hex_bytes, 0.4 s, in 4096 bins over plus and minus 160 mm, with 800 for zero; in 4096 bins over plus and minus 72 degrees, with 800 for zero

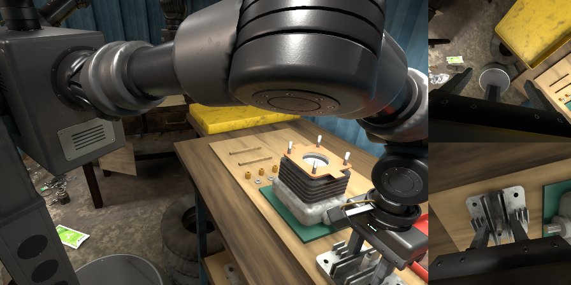R 268 409 284, 0 100 0, -36 0 93, 41. L -147 195 1023, 0 100 0, 80 0 -61, 110. Camera 1297, 0 48 88, 100 0 0

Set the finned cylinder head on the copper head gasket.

802801472800800800FE2800800800800800800000
